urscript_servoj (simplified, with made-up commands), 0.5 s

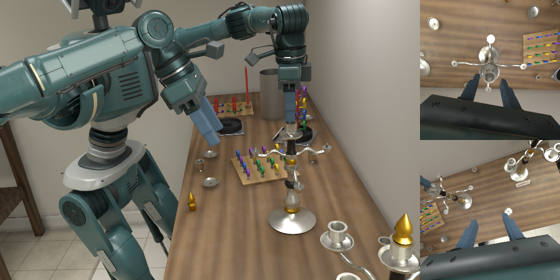R joints 126 68 -104 120 -83 80 36, 437 -262 1153, 40 12 -91, 28 -96 0, 54. L joints 104 0 -92 56 -78 97 -115, 531 -25 1105, 0 1 -100, -15 99 1, 44. Torso joints 428. Base. Camera 708 -873 1439, -38 83 -41, 92 37 -10
right: servoj([2.2070, 1.1885, -1.8117, 2.0976, -1.4423, 1.4027, 0.6304])
right: rq_move(130)
left: servoj([1.8092, 0.0050, -1.5979, 0.9841, -1.3592, 1.6900, -2.0025])
left: rq_move(152)
set_torso([0.428])
set_base([0.000, 0.000, 0.0000])

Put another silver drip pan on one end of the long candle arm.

right: servoj([1.9864, 1.2805, -1.9508, 2.0849, -1.6422, 1.1691, 0.5109])
right: rq_move(80)
left: servoj([1.9064, 0.0071, -1.5466, 0.8827, -1.2677, 1.8188, -1.7520])
set_base([0.000, 0.000, -0.0001])
